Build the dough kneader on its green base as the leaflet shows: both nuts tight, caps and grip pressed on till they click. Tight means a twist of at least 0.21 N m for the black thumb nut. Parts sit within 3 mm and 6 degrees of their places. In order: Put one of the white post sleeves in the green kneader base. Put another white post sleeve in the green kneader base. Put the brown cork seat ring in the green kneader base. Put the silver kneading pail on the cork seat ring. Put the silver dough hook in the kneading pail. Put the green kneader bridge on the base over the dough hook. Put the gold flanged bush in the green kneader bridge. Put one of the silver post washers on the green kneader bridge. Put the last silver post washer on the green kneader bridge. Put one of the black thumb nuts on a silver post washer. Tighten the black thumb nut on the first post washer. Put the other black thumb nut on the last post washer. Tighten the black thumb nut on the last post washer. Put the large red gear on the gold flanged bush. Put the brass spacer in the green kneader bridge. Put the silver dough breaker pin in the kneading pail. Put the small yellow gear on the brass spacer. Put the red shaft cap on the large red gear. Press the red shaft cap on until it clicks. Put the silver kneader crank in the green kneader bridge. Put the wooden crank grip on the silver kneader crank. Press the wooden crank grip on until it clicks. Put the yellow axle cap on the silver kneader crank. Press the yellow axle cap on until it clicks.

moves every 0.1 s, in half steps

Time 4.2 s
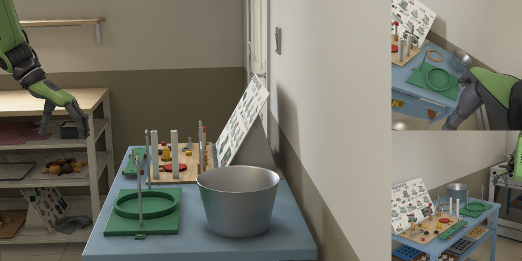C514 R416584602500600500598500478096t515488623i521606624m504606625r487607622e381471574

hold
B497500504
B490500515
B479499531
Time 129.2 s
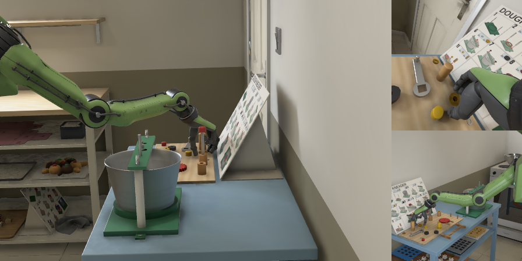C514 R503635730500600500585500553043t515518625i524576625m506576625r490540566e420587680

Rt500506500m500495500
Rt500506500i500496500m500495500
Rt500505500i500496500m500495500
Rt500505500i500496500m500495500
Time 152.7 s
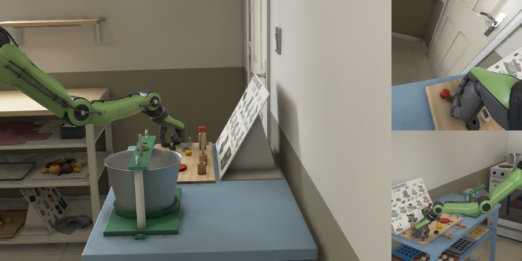C514 R475640760500600500577500563003t517533607i518559608m506543575r490540566e403589694

Rt500503500
Rt500501499i500499499m500500499r500500499
Rt501503497i501497497m500500497r500500497
hold
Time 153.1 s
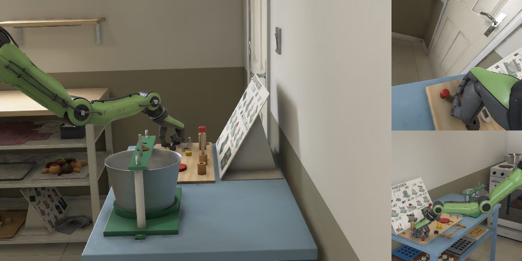C514 R475640760500600500577500563003t517533606i518559607m506544573r490540565e403589694

Rt501504498i501495498m500500497r500500497
Rm500500497r500500497
Rm500500497
Rt500504498m500500497r500500497
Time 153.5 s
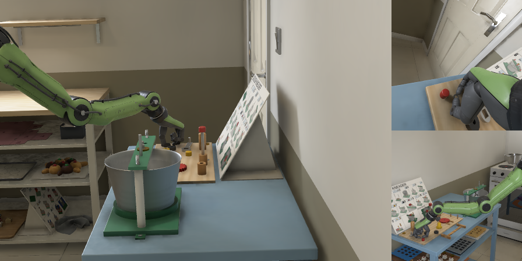C514 R475640760500600500577500563003t518533607i519558608m506544569r490540561e403589694

R500496500
R500490500m500500497r500501497
R500482500
R500474500
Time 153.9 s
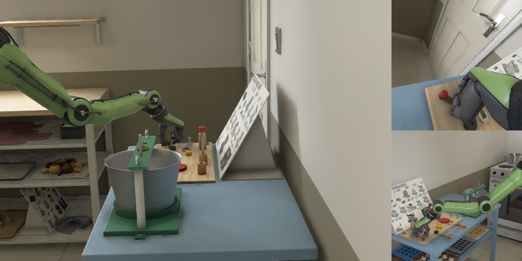C514 R475638760500600500577500563003t518533607i519558608m506544566r490541558e403589694

R500460500m500501498r500501499
R499440502
R499430502
R500434500
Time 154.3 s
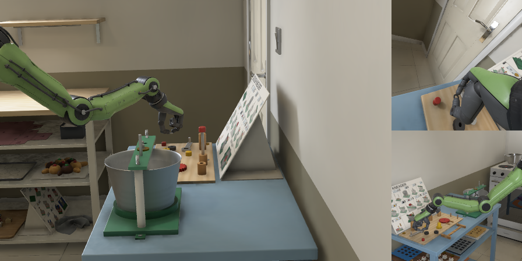C514 R475626760501600500577500563003t518533607i518558608m506545564r490542557e403589695

R500452500
hold
hold
hold
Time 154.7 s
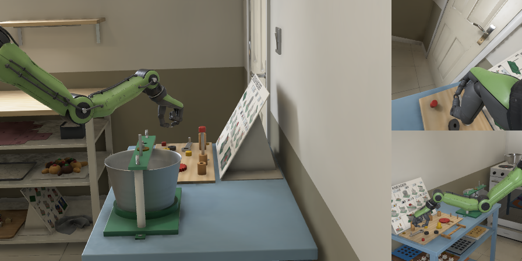C514 R475621760500600500577500563003t518533607i518558608m506545564r490542557e404588695

hold
hold
hold
R499500502
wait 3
R501500498500502500500 B496500497
B484500486
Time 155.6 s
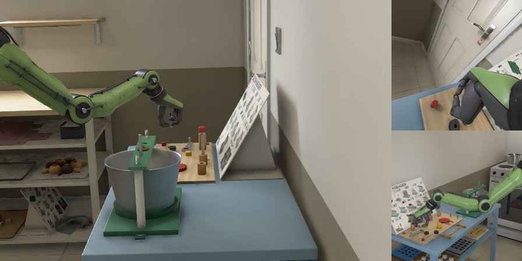C514 R475622760500600500578500563003t518533607i518558608m506545564r490542557e404588695

B468501469
R495494492 B454502454
B447503447
R496496495 B447503449
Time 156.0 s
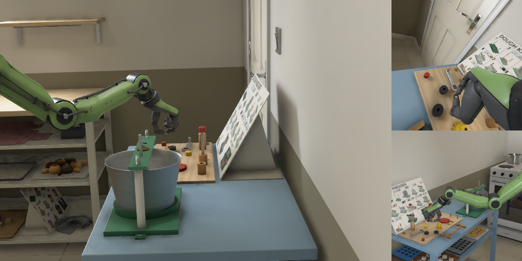C514 R471621730500600500584500554003t518533607i518558608m506545564r490542557e393588674

B453502456
R501502506500500500500 B467501469
B483501484
R506504506
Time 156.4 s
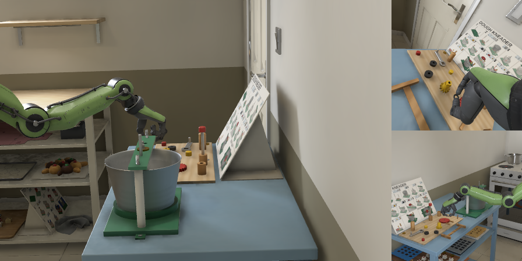C514 R463620704501600500589499545003t518533607i518558608m506545564r490542557e380588657

hold
hold
hold
hold
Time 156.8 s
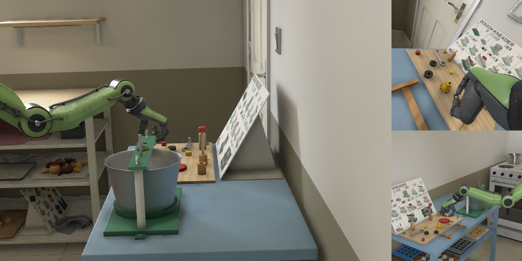C514 R464621706500600500589500545003t518533607i518558608m506545564r490542557e381588657

hold
hold
hold
hold
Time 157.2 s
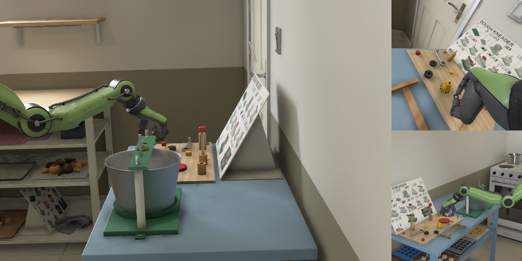C514 R464621706500600500589500545003t518533607i518558608m506545564r490542557e381588657

R498474499
R500446500
R501416498
R500400493500502500500
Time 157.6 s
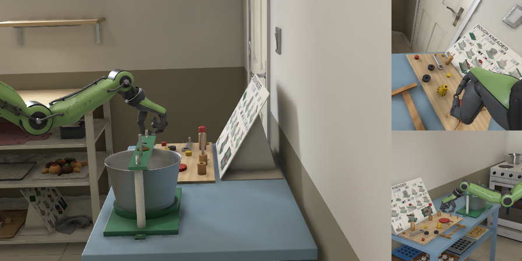C514 R464612706501600500589499545003t518533607i518558608m506545564r490542557e382585658

R503396476500508500500
R507404455500514500500
R512424429499522502500
R514446412499528502500
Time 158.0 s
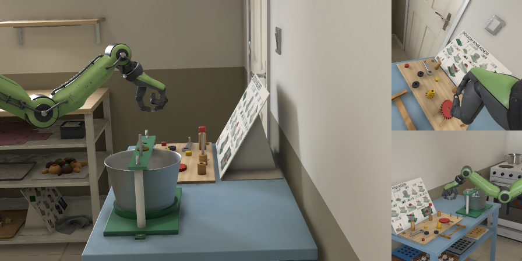C514 R465592697501600500593499536003t518533607i518558608m506545564r490542557e388580655

R514470397500532500500
R512488392500536500500
R509498389500538500500
R503500391500538500500
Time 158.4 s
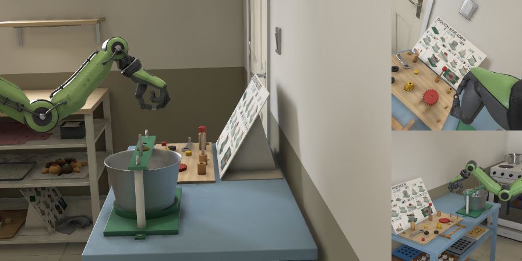C514 R468588675501600501599499512003t518533607i518558608m506545564r490542557e391582643

R498500392499538502500
R495500397499538502500
R491500402500538500500
R488500407500536500500
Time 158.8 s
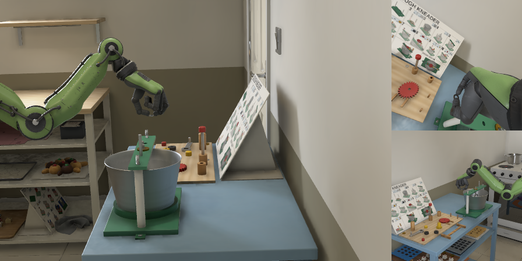C514 R467588654501600501599500484003t518533607i518558608m506545564r490542557e391584629

R486502415499534502500
R485502426499532502500
R491512451500522500500
R495520478
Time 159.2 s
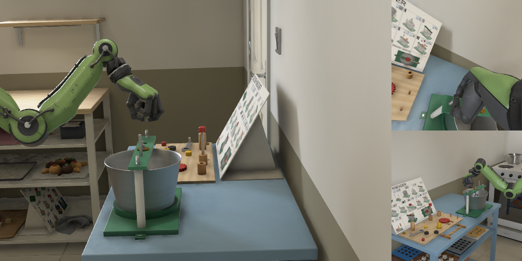C514 R464589639501600500593500463003t518533607i518558608m506545564r490542557e390585618

R497516493
R498506499500500500500
hold
R500500500500500500500
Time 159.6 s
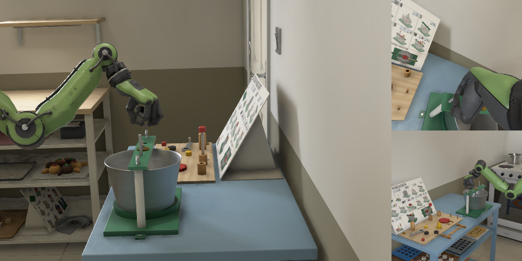C514 R464591638501600500592500462003t518533607i518558608m506545564r490542557e389586617

hold
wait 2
R501506498
R501512498
R501514498
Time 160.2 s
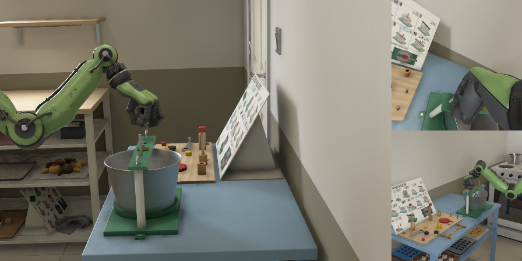C514 R464592638501600500592499462003t518533607i518558608m506545564r490542557e388586617

R500512500
R500508500
R500506500
hold
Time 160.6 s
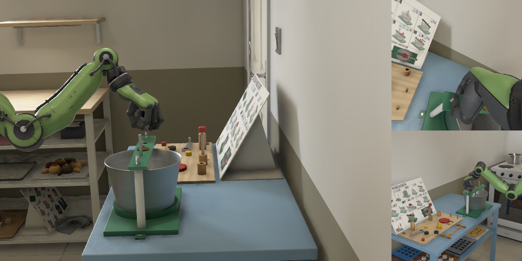C514 R464594638501600500592499462003t518533607i518558608m506545564r490542557e388587617

R499502502
R501502503
R501502503
R501502503500498500500
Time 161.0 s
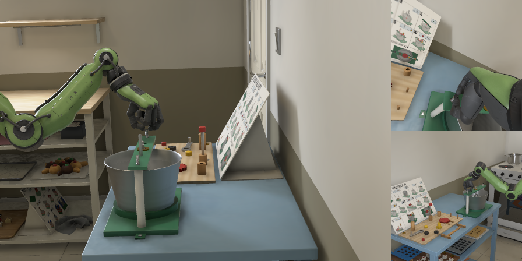C514 R464594638500600500592500462003t518533607i518558608m506545564r490542557e388587617

hold
R501500503
hold
R500502500
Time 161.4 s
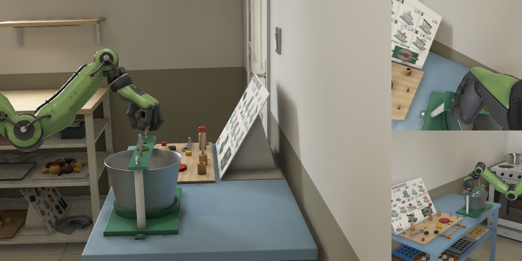C514 R465595639500600500593500463003t517533607i518558608m506545564r490542557e387587617

R498504499
hold
Rt500503499
hold
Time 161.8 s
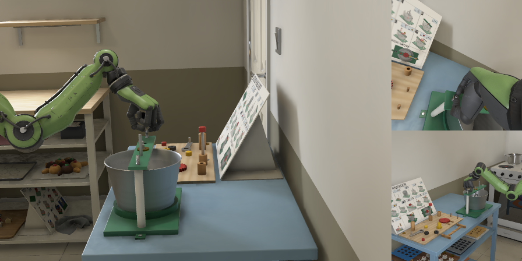C514 R464595639501600500593499463003t517533607i518558608m506545564r490542557e387587617

hold
hold
hold
hold
R501500498
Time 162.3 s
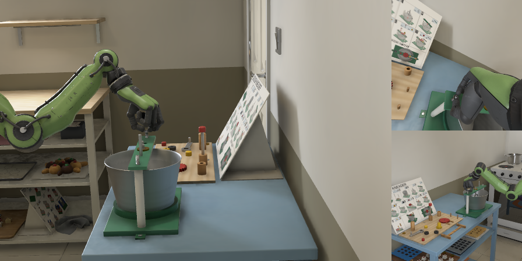C514 R464595639501600500593499463003t517533607i519558608m506545564r490542557e387587617

hold
R500498500
hold
R500500500
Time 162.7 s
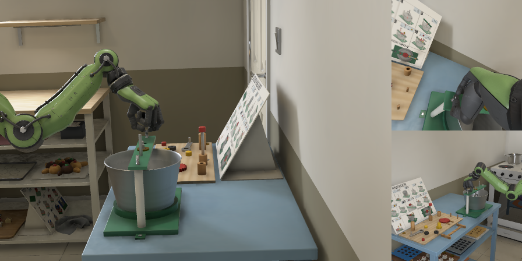C514 R465595638501600500593499463004t517533607i519558608m506545564r490542557e387587617

R500506500
R498510499
R497514501
R499514502
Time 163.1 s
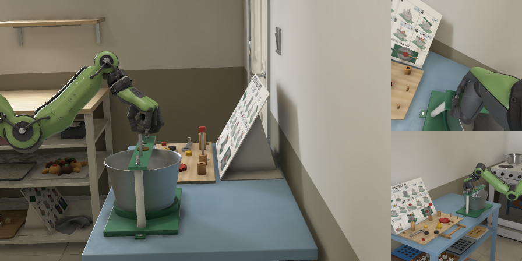C514 R464597638501600500593499463004t518533607i519558608m506545564r490542557e386588617

R500514500
R500512500t500505498
hold
hold
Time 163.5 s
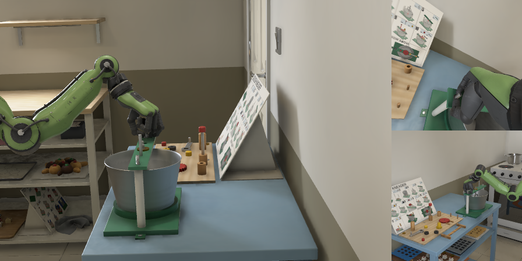C514 R464599638500600500593500463003t517533607i519558608m506545564r490542557e386589616

hold
Rt500502499i500498499
Rt500500499i500499500
Rt500498500i500502500
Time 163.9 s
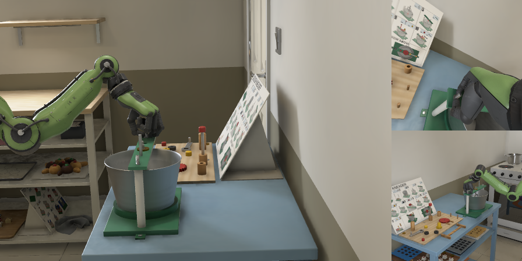C514 R464599638500600500593500463004t517532607i518558608m506545564r490542557e386589616

Rt500497500i500503500
Rt500496500i499506500m500500501
Ri499507500m500499505r500499504
Ri499505500m500499507r500499505
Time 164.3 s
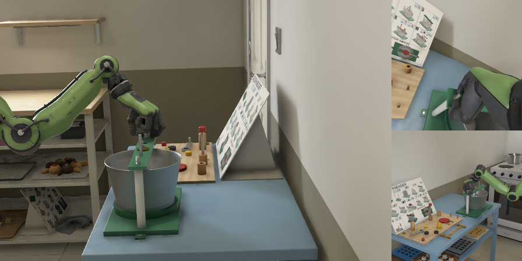C514 R464599638501600500593500463010t517529607i518563608m506544566r490542558e386589616

Rm500499507r500499506
Rm500500505r500499505
hold
R500488500t500500499m500500502
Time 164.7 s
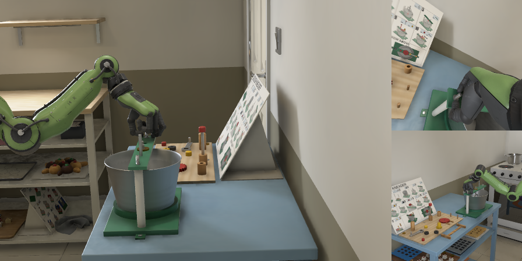C514 R464599638501600500593500463011t517528607i517566608m506543573r490540565e386589616

R500466500r500500501
R500448500
R499444502500500500500
R500460500
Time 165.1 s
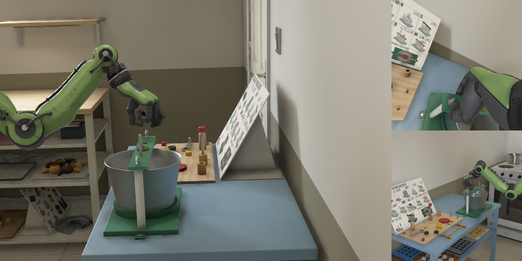C514 R464591639501600500593499463011t517528606i517566608m506543574r490540566e389585618

R500482500
hold
hold
B501500501
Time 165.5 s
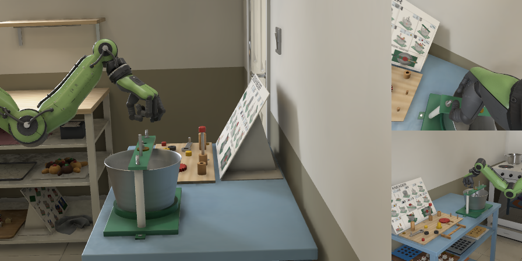C514 R465588638501600500593499463011t517528606i517566608m506543574r490540566e390584618

B504500508
R500500500 B510500521
R501500503 B517501536
R503502507 B524501547
